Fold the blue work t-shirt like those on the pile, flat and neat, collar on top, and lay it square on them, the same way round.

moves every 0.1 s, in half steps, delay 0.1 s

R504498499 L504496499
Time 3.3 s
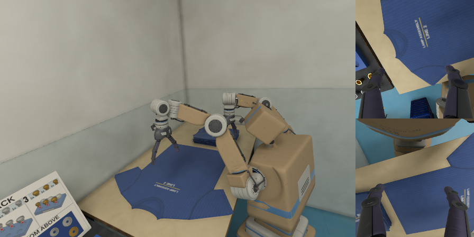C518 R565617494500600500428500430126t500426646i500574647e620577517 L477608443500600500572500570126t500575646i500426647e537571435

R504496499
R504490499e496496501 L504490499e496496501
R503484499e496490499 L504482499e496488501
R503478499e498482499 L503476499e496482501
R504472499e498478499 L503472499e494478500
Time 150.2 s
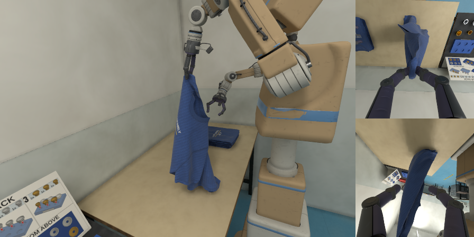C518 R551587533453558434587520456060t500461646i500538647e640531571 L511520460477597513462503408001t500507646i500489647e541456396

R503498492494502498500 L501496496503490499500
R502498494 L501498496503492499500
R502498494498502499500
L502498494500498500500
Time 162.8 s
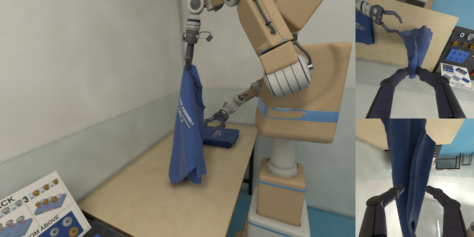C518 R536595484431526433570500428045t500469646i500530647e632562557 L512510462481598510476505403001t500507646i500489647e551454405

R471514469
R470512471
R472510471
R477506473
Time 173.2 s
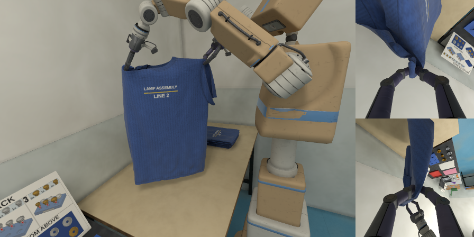C518 R532508483431567472537500407000t500496647i500512647e609472546 L445505455445578530500536407001t500507646i500489647e525468400

hold
hold
hold
hold
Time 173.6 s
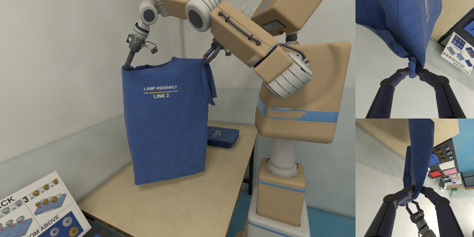C518 R532508483431567472537500407000t500496647i500512647e609472546 L445505455445578530500536407001t500507646i500489647e525468400

hold
hold
hold
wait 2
R505502504 L504502501501500503500
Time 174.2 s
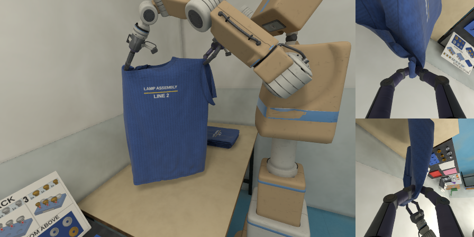C518 R532508483431567472537500407000t500496647i500512647e609472546 L445505455445578530500536407001t500507646i500489647e525468400

R504508508501502498500 L504510506
R502516513501504498500 L504520512e487520513
R502524518501504498500 L502528518499500502500
R502534526501506498500 L504538525499502504500
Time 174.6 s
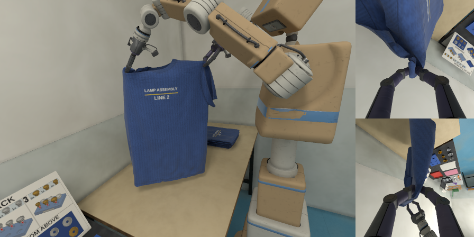C518 R532512486431568474535500406000t500496647i500512647e609474548 L445509458444577530500536407001t500507646i500489647e523471400

R503542533501508496500 L506546532
R503548539502508494500 L509552537501502504500
R504552544504508495500 L511558542500504506500
R505556548504508495500 L510562544500504506500
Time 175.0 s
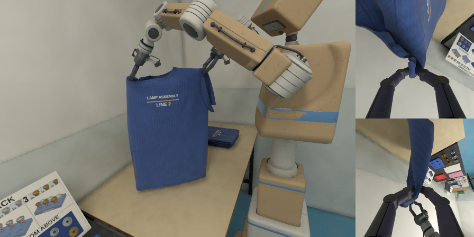C518 R532521493432570478531500405000t500496647i500512647e609478551 L446519465442576531497536407001t500507646i500489647e521474401

R506556549502506494500 L510562544500504506500
R508556551502506494500 L512560544500504506500
R508554551501506496500 L514558545500504506500
R507554553501506496500e520536528 L517558544498504506500
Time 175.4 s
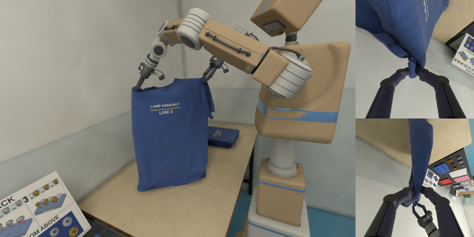C518 R533536506434573483525500403000t500497647i500512647e611488559 L448535477440573532493535407001t500506646i500489647e517482406

R509552554502506494500 L517558544498504506500
R511554554502506494500 L517558542500504506500
R507552553502506494500 L518554540500506506500
R507552553502506494500 L520556539500506506500e510534539
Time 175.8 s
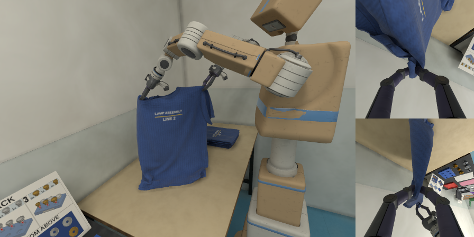C518 R534548519437576486521500402000t500497647i500512647e617496565 L451548487438571533488533406001t500506646i500489647e517490414

R509550554502506494500 L522554535499504508500e512536540
R509550554502506494500 L524552536497506508500e510546539
R509548554501506496500 L524550536497506508500e509554541
R509548554501506496500 L522552535497506508500e513556536
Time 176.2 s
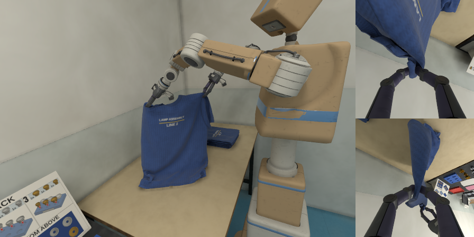C518 R536560532439579489517500401000t500497647i500512647e622504569 L456560496435568534483531406001t500506646i500489647e520498422

R510548552502506494500 L522548533497506508500e515556537
R508544549502506494500 L521544531497506508500
R508536545501504496500 L519538525499504508500
R507528536501504498500 L516532520500504506500e517546525
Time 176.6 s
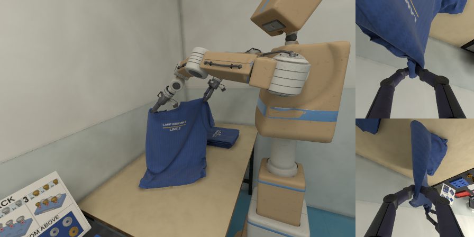C518 R537571543442581492514500401000t500497647i500512647e627510571 L460571504433565536477528407001t500506646i500489647e523508429

R506522525501504498500 L513522513499504504500
R505514516 L509516505499502504500
R503508510 L506508502
R503502503
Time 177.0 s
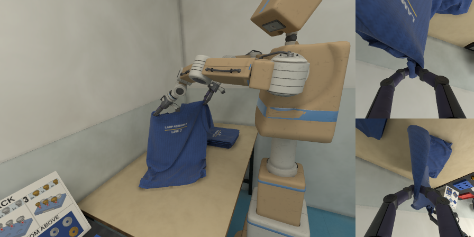C518 R538575548443582493512500401000t500497647i500512647e629512571 L461575507432564536475526407001t500506646i500489647e526513431

hold
hold
R501496496501500498500
hold
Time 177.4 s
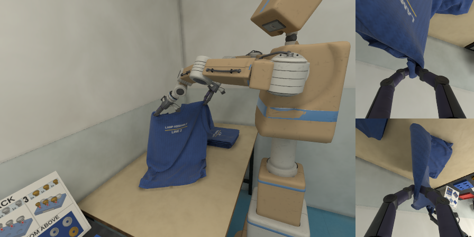C518 R538575549443582493512500401000t500497647i500512647e629512571 L462575508432564536475526407001t500506646i500489647e526514432

hold
hold
hold
hold
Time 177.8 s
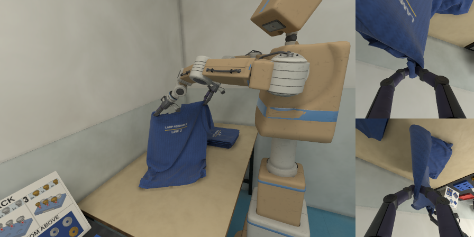C518 R538575549443582493512500401000t500497647i500512647e628512571 L461575508432564536475526407001t500506646i500489647e526514432

L504496493
hold
hold
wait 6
L503498492500502500500t500478487i500534479
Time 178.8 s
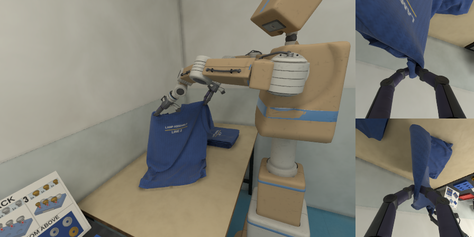C518 R538575549443582493512500401000t500497647i500512647e628512571 L462575508432564536475526407001t500506646i500489647e526513431

Lt500491494i500519489
L500496494500500500500t500513499i500494497
L502496494t500521500i500480499
Lt500526500i500476500
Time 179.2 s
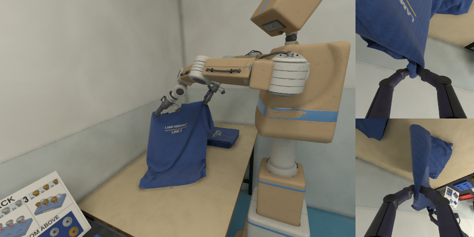C518 R538575549443582493512500401000t500497647i500512647e628512571 L462575507432564536475526407007t500512645i500488645e525513431

Lt500520500i500479501
Lt500508500i500492500
hold
Lt500498501i500501501
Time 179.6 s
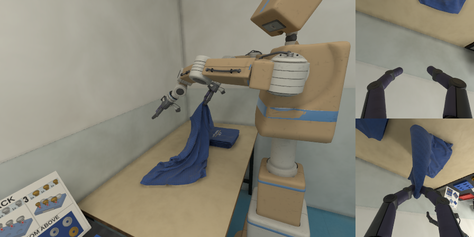C518 R538575549443582493512500401000t500497647i500512647e629512571 L462575507432564536475526407051t500534646i500466646e525513431

hold
L503496492t500499500
L505492487i500501500
L505488480498500499500
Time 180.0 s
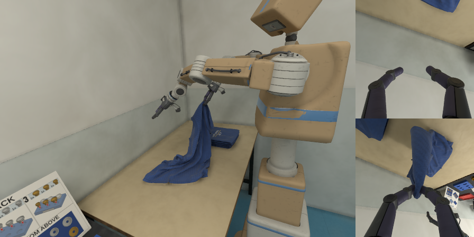C518 R538575549443582493512500401000t500497647i500512647e629512571 L462575507432564536475526407049t500532646i500467647e525512430

L507484475496502499500
L507482468493504496500
L509480463491506495500
L510480459489508494500
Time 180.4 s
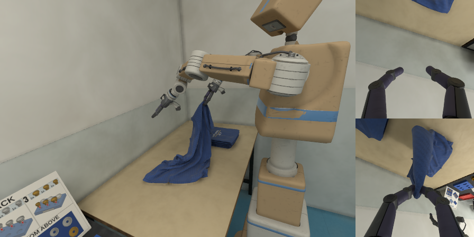C518 R538575549443582493512500401000t500497647i500512647e628512571 L463572502434567535473523406048t500532646i500468647e522509427

L512480453487508494500
L514480452486510493500
L517484451484512490500
L519488450480514489500
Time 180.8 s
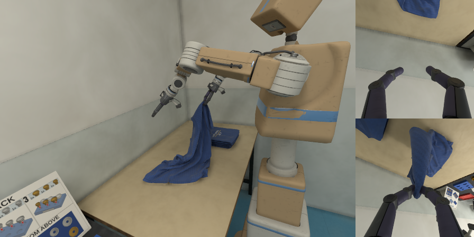C518 R538575549443582493512500401000t500497647i500512647e629512571 L465568493440573533467515407048t500532646i500468647e517501419

L524496449478520490500
L528502450477526492500
L530508451475528492500
L531512452475528492500e496482480
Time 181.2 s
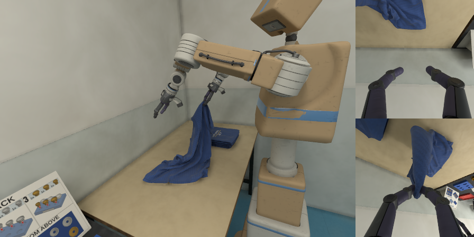C518 R538575549443582493512500401000t500497647i500512647e629512571 L471569481452583529450501413048t500532646i500468647e513495410

L531516453475528492500
L534518457476528490500
L535520461478528490500
L533522465477528492500
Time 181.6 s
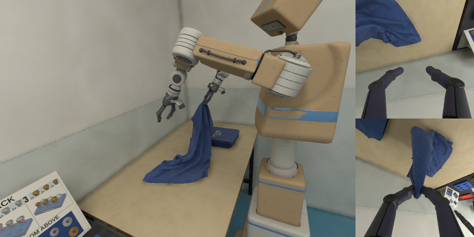C518 R538575549443582493512500401000t500497647i500512647e629512571 L478573473461589523435492425048t500532646i500468647e512492406

L534522469477528492500
R501496496 L537524473480530491500
L537526479487530489500
L538530481489530490500
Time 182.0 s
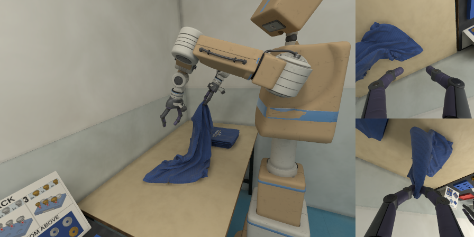C518 R538575549443582493512500401000t500497647i500512647e629512571 L485579468471594517419486443048t500532646i500468647e512492405

L539532486491530490500
L541536491493532489500
L541538493493530489500
L537536496492528491500
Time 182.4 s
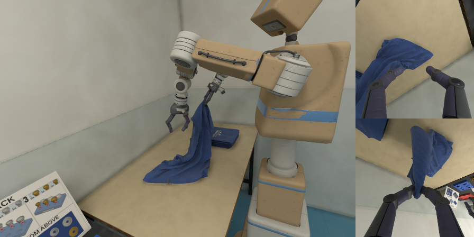C518 R538575548443582493512500401000t500497647i500512647e629512571 L495588465484597516406490467048t500532646i500468647e510496405

L534532501494524492500
L532532500496522492500
L527528501496520494500e504516518
L525524502496516494500e507512522
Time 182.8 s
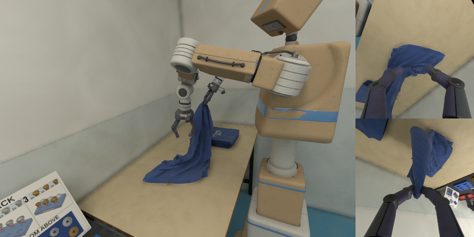C518 R538575549443582493512500401000t500497647i500512647e629512571 L502595466492599514401494484048t500532646i500468647e510500408

L520520503497514497500
L516516501499512497500
L515512501499508497500
L511508499499504497500
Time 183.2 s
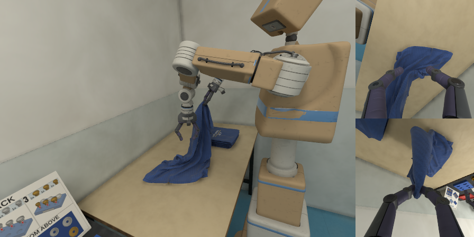C518 R538575549443582493512500401000t500497647i500512647e629512571 L505599467495599512400496492048t500532646i500468647e511501410

hold
hold
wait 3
L500496500
hold
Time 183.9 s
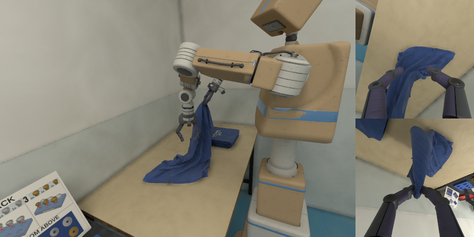C518 R538575549443582493512500401000t500497647i500512647e629512571 L506600468496599512400497493048t500532646i500468647e511502411

hold
L501498496
R501494496 L501500496
Re496502499 L501506496e496522499
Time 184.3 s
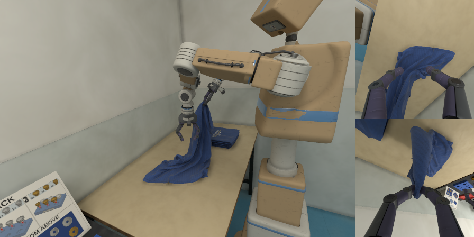C518 R538575549443582493512500401000t500497647i500512647e629512571 L506600468496599512400497493048t500532646i500468647e511503411

Re496506499 L501514496e492538497
Re496512499 L499520496e494546498
Re497514497 L501524496e496546499
Re497518497 L501528496e496550499
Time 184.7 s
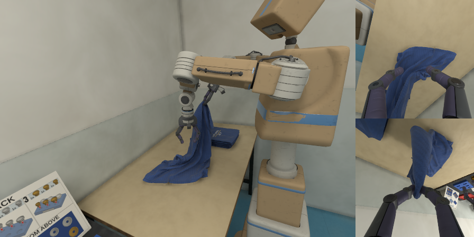C518 R538575549443582493512500401000t500497647i500512647e629514571 L506605468497599512400497493048t500532646i500468647e510512410

Re497518497 L501530496e496552501
R501494496e495520496 L501536496e496558501
Re495522496 L501538496e497558501
Re495522496 L503538497e497556501
